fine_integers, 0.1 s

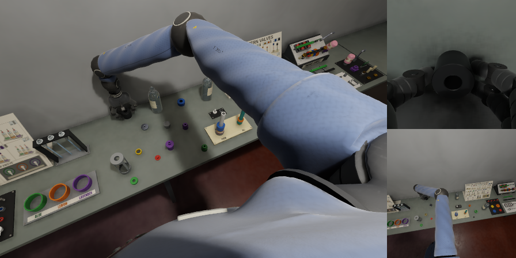R 898 102 36, 14 0 -99, -4 100 0, 47, tips 0 -35 177, 15 35 179, -15 34 178. Base. Head -21 57. Camera 125 -27 894, 51 -19 -84, -36 -93 0
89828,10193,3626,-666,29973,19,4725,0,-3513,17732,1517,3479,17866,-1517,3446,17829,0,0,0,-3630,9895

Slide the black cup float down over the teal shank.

89819,10188,3628,-667,29973,15,3225,0,-3123,17580,1517,3226,17765,-1517,3295,17729,3,0,-2,-3602,9888
